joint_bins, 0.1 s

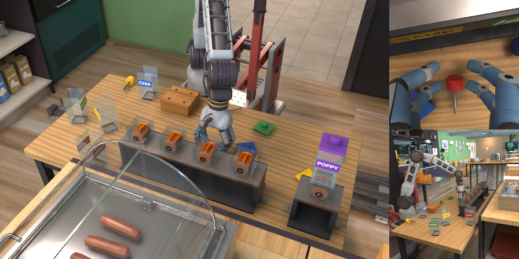R joints -35 17 106 -6 50 130, 763 286 37, 15 0 -99, -2 -100 0, 40, tips 18 -28 146, 18 27 146, -18 28 146, -18 -27 146. Torso joints 165. Base. Camera 1538 699 865, -65 -40 -65, -52 86 -1

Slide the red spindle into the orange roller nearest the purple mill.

128 129 129 128 127 128 33 128 128 128 128 128 128 128 128 128 128 128 128 128 128 128 128
